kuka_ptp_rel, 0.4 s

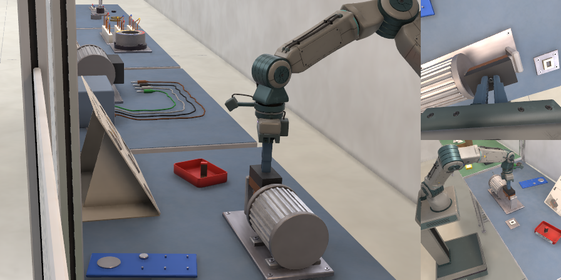R joints 56 47 69 102 -47 66 -147, 554 -90 1013, 0 0 -100, -10 -100 0, 9. Torso joints 551. Base. Camera 809 1425 1570, -8 -95 -31, -100 7 3

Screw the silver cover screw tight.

PTP_REL {A1 -1.89, A2 -2.82, A3 -4.19, A4 0.03, A5 3.46, A6 -2.56, A7 15.95}
GRIP(0.1)
